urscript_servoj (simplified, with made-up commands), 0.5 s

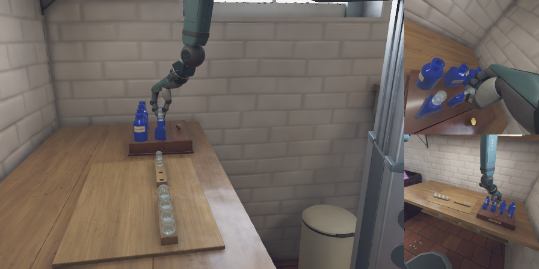R joints 21 80 89 -31 1, 599 -188 916, 8 -2 -100, 93 -37 8, 6, tips 15 38 122, 24 59 124, 8 59 124. Torso joints 947. Camera 145 840 1159, 28 -92 -28, -96 -29 0
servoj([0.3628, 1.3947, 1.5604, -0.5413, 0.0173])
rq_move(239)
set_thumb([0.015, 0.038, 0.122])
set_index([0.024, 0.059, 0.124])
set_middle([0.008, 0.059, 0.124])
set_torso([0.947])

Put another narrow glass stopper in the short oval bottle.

servoj([0.3608, 1.3824, 1.5750, -0.5269, 0.0194])
rq_move(206)
set_thumb([0.015, 0.029, 0.123])
set_index([0.024, 0.067, 0.125])
set_middle([0.008, 0.067, 0.124])
